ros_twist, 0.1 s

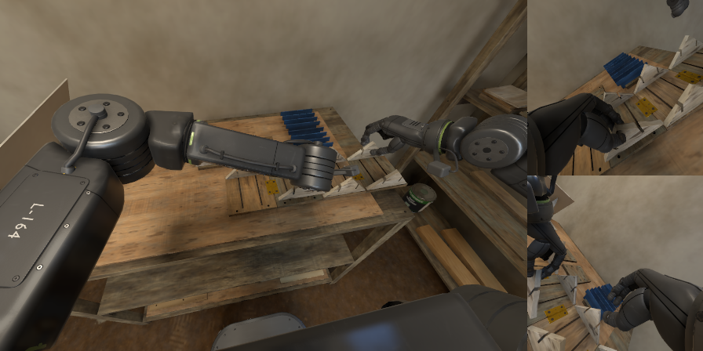R 437 -340 200, 38 17 -91, 82 38 42, 17, tips 13 25 104, 20 54 105, 6 54 105, -8 34 55, -18 33 50. L 426 -183 107, -1 -18 -98, -100 0 1, 7, tips 12 -29 104, 20 -48 105, 5 -49 105, -8 -35 47, -18 -35 43. Base. Head -11 50. Camera 128 -18 525, 63 -12 -77, -19 -98 0

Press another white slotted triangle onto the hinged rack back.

right_twist: {linear: {x: 0.000, y: 0.000, z: 0.000}, angular: {x: 0.00, y: 0.00, z: 0.00}}
right_gripper: {position: 0.017}
right_thumb: {thumb_x: 0.000, thumb_y: 0.000, thumb_z: 0.000}
right_index: {index_x: 0.000, index_y: 0.000, index_z: 0.000}
right_middle: {middle_x: 0.000, middle_y: 0.000, middle_z: 0.000}
right_ring: {ring_x: 0.000, ring_y: 0.000, ring_z: 0.000}
right_little: {little_x: 0.000, little_y: 0.000, little_z: 0.000}
left_twist: {linear: {x: 0.000, y: 0.000, z: 0.000}, angular: {x: 0.00, y: 0.00, z: 0.00}}
left_gripper: {position: 0.000}
left_thumb: {thumb_x: 0.000, thumb_y: 0.000, thumb_z: 0.000}
left_index: {index_x: 0.000, index_y: 0.000, index_z: 0.000}
left_middle: {middle_x: 0.000, middle_y: 0.000, middle_z: 0.000}
left_ring: {ring_x: 0.000, ring_y: 0.000, ring_z: 0.000}
left_little: {little_x: 0.000, little_y: 0.000, little_z: 0.000}
cmd_vel: {linear: {x: 0.000, y: 0.000}, angular: {z: 0.00}}
head: {pan: 0.00, tilt: 0.00}
